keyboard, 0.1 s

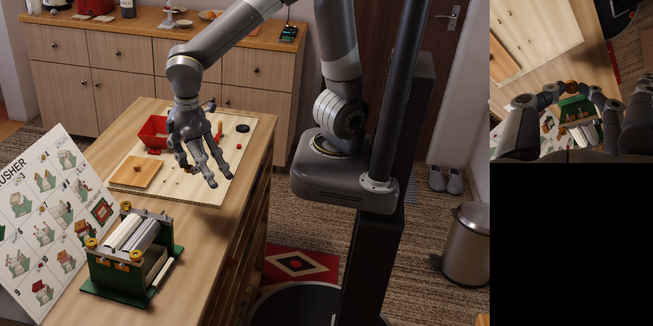R -123 701 1099, 1 100 1, 73 0 -68, 19, tips 0 -22 175, 30 121 160, 0 20 177, -30 126 156. Base. Camera 877, 2 53 85, 100 -4 0

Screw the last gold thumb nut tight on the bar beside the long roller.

> a6 s23 q5 x14
